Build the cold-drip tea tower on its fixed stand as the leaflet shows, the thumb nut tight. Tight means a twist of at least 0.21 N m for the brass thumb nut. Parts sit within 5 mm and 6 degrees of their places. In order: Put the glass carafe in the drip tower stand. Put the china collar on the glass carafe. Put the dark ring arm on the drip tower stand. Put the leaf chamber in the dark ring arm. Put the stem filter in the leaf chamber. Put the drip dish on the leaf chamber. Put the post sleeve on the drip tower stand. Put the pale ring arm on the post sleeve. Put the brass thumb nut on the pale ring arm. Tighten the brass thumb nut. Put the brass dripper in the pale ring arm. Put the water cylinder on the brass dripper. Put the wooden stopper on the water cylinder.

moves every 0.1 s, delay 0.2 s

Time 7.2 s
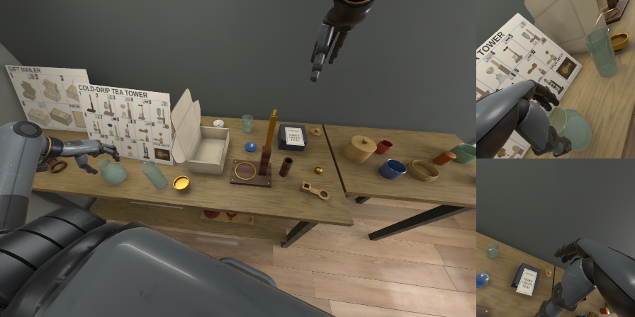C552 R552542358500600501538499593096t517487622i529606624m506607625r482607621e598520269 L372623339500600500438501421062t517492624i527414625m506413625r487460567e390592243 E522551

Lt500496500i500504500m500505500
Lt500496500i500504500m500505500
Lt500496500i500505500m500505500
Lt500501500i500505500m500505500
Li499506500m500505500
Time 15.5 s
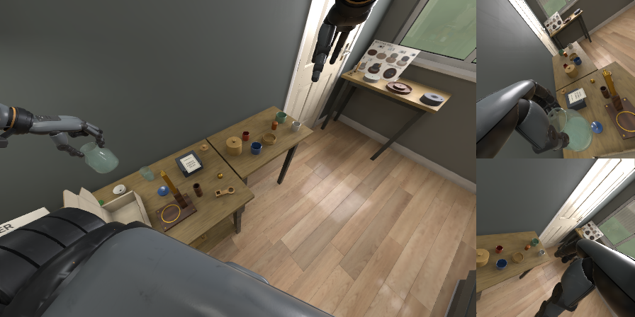C552 R553542358500600501538499593096t517487622i529606623m506607625r482607621e598520268 L381594334500600500438500422040t517484623i526428625m506428624r486457557e386586241 E522551

R498500500 L499500498 B500500472
B500500481
B500500491
R498499500 L498499499
hold
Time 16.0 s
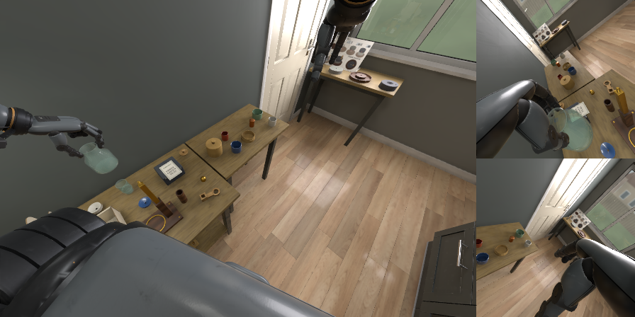C552 R552542358500600501538499593096t517487622i529606623m506607625r482607621e598520269 L381594334500600500438500422040t517484623i526428625m506428624r486457557e386586241 E522551

hold
hold
L501499500500499500500
hold
hold
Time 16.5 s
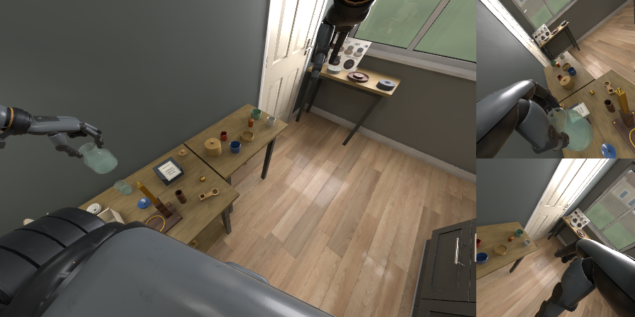C552 R552542358500600501538499593096t517487622i529606624m506607625r482607621e598520269 L381594334500600501438500422040t517484623i526428625m506428624r486457557e387586241 E522551

hold
L499509493500497500500
L499520485500494500500
L498530477500491500500
L498536472501489500500
